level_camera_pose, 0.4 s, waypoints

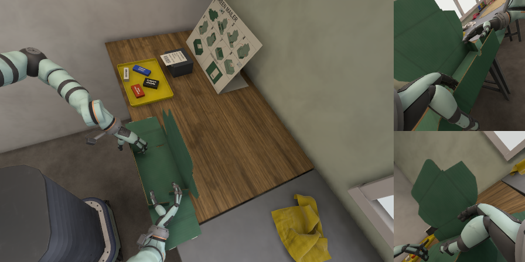R -16 706 183, -38 0 92, 92 -9 38, 62, tips 18 3 105, 18 77 106, 6 80 105. L -145 739 339, 5 99 -14, -100 6 7, 76, tips 12 5 104, 18 -84 105, 3 -83 105. Base. Camera 1557, 12 85 51, 99 -14 0
R496677296462500592592491538062t500500500i500500500m500500500 L464685335505599486400506507076t500500500i500500500m500500500 B500500500

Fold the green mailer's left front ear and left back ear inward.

R496678296462499592592491538059t495501500i500498500m498499500 L462685339504599486401505509076t500499500
